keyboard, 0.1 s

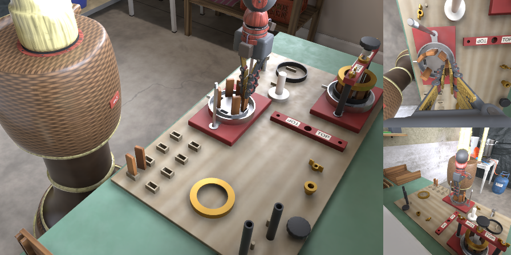R 159 634 833, 0 100 0, 80 0 -60, 8. Camera 1530, 0 69 73, 100 0 0

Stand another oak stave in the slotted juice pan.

> f2 x8
